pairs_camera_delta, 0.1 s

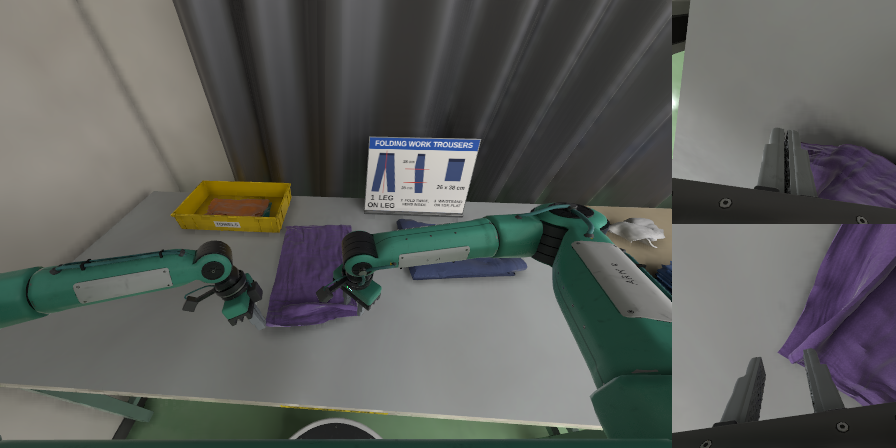R 48 215 599, 0 75 67, -73 -46 51, 35. L -192 250 574, 31 83 47, -22 -42 88, 2. Base. Head 0 42. Camera 630, 0 -74 -67

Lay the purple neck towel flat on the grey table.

R: position x=+0 y=+1 z=+0 rotation rx=-0.1 ry=+1.1 rz=+0.8 | L: position x=+0 y=+0 z=+0 grip=+3 | base forward=+0 left=+0 turn_left=+0.0
